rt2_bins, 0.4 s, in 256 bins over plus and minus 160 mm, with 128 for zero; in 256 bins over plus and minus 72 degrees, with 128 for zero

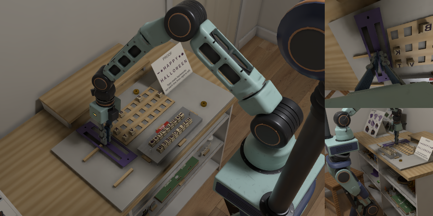R 548 200 47, 0 18 -98, 1 -98 -18, 5. Base. Camera -126 626 1095, 44 -49 -76, -76 -65 -2

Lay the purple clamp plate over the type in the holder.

0 128 128 132 128 128 128 255 128 128 128
